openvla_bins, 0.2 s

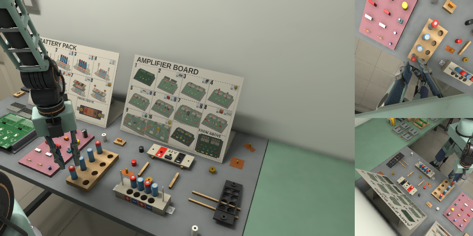R -319 124 783, -1 80 59, 94 -20 29, 28. Base. Camera 675, 2 -80 -59

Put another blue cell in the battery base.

128 135 134 128 128 128 52 128 128 128
